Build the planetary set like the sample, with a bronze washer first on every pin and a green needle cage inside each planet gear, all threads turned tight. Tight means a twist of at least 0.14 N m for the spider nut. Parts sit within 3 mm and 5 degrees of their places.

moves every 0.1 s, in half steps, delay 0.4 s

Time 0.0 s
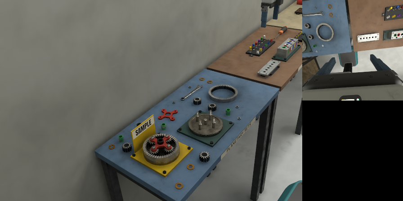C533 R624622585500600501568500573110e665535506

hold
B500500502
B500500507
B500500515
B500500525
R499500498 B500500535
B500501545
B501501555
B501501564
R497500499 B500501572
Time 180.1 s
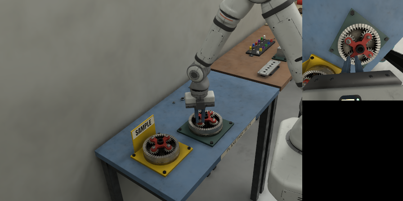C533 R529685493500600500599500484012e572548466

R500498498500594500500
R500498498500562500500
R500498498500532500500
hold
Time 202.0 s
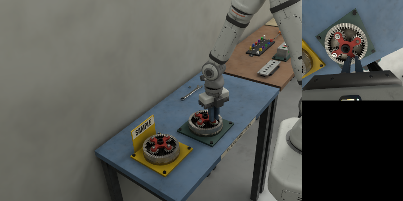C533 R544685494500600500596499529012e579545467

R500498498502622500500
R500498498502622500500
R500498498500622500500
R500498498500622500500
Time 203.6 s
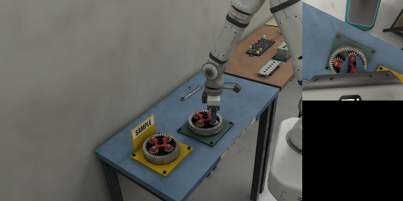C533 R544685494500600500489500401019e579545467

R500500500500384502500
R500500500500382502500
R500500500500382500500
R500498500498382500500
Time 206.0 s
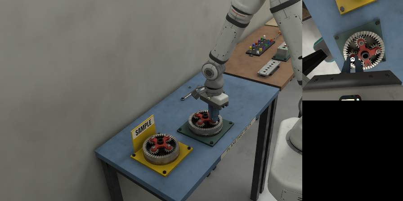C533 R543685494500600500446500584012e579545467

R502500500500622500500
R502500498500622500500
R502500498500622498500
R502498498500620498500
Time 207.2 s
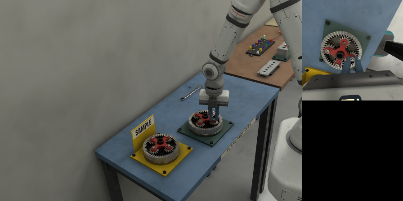C533 R544685494500600500587500451012e579545467

R500498498500560500500
R500498498500532500500
hold
hold
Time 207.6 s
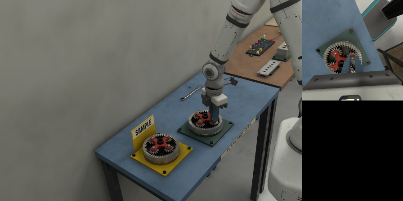C533 R544685494500600500534500406012e579545467

hold
R502498500498502500510
R502498500498502500507
hold
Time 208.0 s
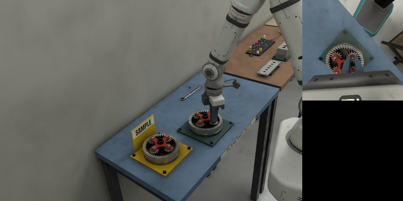C533 R543685494500600501515501401013e579545466

hold
R498488500
R498468502
R497458517500490500500
R495464541500474500500
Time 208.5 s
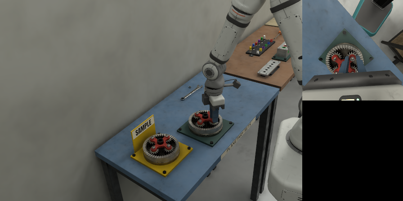C533 R544685494500600500514500401020e579545467

R488484573500454500505
R484504600500438500500
R483514614500430500500
R482518621500426500500
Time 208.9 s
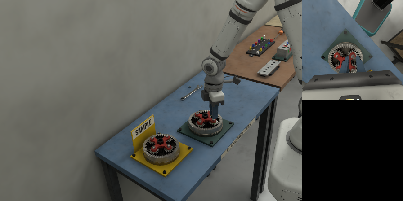C533 R543680495500600500517500401020e583543464

R482518621500424500500
R482518621500424500500
R482518623500424502500
R482518623500424502500
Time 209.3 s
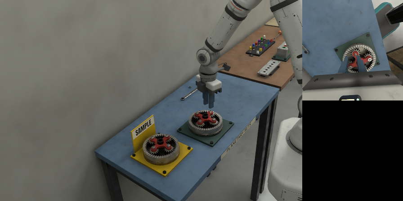C533 R541679514500600500554500416025e581547474

R482518621502424502500
R480518621502424502500
R480518621502424500500
R482518623500424500500
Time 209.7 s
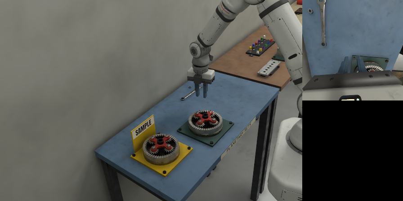C533 R537683539500600499589499455025e576557489

R483520614500426502500
R485522602500430502500
R489526577502448502500
R491532544502474500500
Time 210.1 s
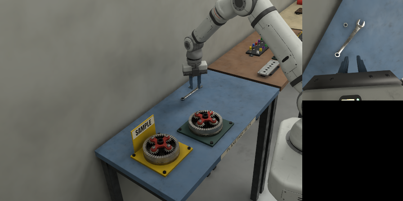C533 R533686565500600500600500508025e573570503

R497528517502492500500
R499514504
hold
hold
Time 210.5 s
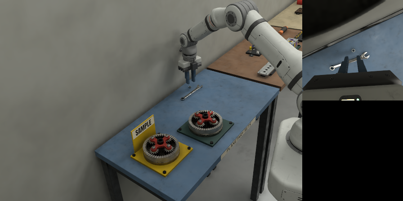C533 R530691586500600499585500553025e571588515

hold
R500512498500498500500
R500524498
R500528500500498500500
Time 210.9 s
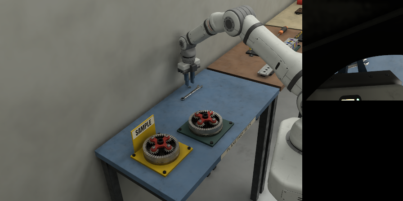C533 R530695588500600500583500556025e571592517

R498520500500498500482
R500508500
R500502500
hold
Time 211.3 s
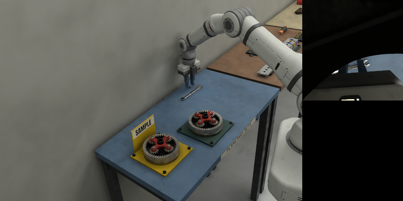C533 R530698588500600500583500556025e570593517

hold
hold
R500496498
R501480496500496500500
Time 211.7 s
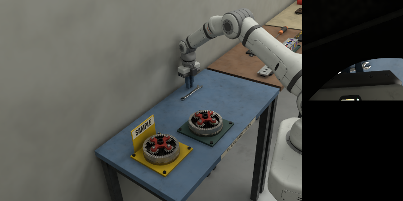C533 R530700588500600500582500557012e570595518

R502464488500488500500
R508462460500464500500
R511472433500440500500
R514476416498424500500
R514478413498418500500
R516480412498418500500
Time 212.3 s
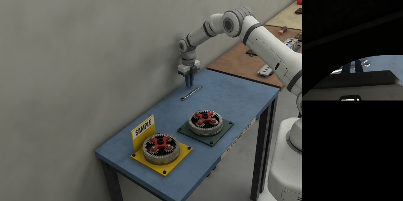C533 R530696587500600500580500560012e570591517

R516480412498418500500
R516478412498416500500
R516478412500416500500
R514480413500418500500
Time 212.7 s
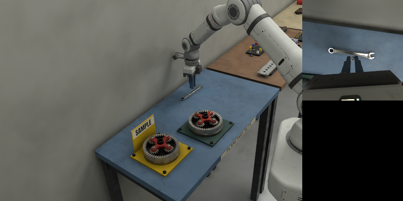C533 R532691571500600500542500591012e572577508

R514480413498418500500
R516480414498418500500
R516478414500418500500
R516478412500418500500
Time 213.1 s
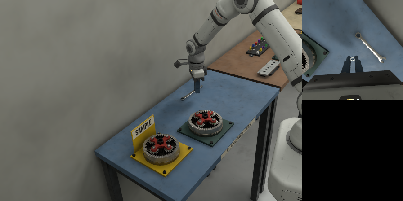C533 R535687553500600500483500599012e574564498

R514478413498416500500
R514480413498416500500
R514480415498418500500
R515486418500420500500
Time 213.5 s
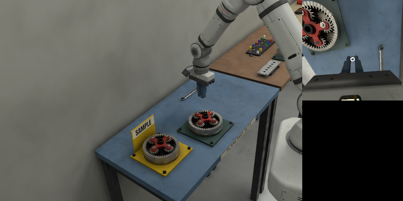C533 R538683535500600500431500573012e577555486

R512494429500426500500
R510510452498452498500
R504522477
R501520494
